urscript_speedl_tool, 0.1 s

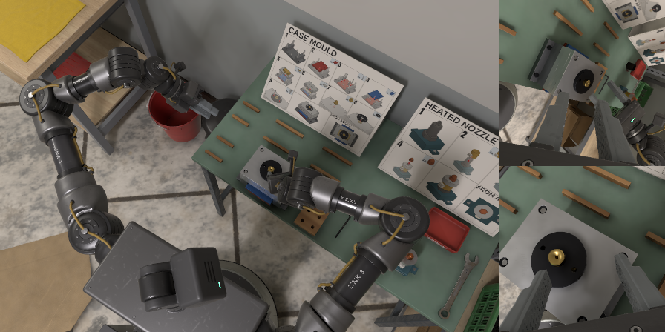R 76 1201 446, -9 82 57, 99 0 16, 67. L -138 1070 589, 68 71 -19, 68 -71 -18, 28. Base. Camera 1347, -2 93 37, 100 2 0

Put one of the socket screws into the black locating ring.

speedl(in_tool([-0.113, 0.173, -0.081, 0.14, 0.18, -0.16]), a=5) # right
rq_move(192) # right
speedl(in_tool([0.000, 0.000, 0.000, 0.00, 0.00, 0.00]), a=5) # left
rq_move(190) # left
set_base([0.000, 0.000, 0.00])
